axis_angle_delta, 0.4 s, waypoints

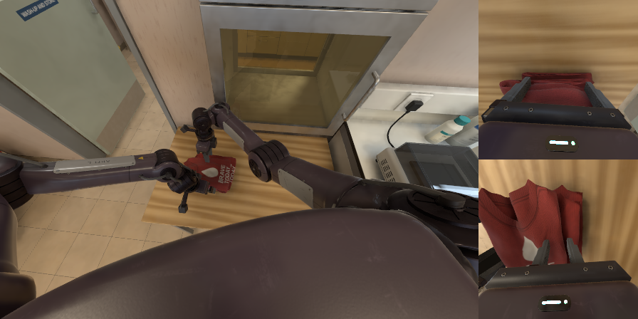R 544 19 105, -15 6 -99, 90 -41 -17, 34. L 407 80 84, 22 -11 -97, 47 88 1, 110. Base. Camera 122 -16 741, 50 -13 -86, -26 -97 0

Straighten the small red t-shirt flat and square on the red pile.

right position: -0.5 -0.1 -1.4; rotation: 0.50 0.81 0.29 4.0
left position: 0.0 0.0 0.0
base: 0.0 0.0 0.0
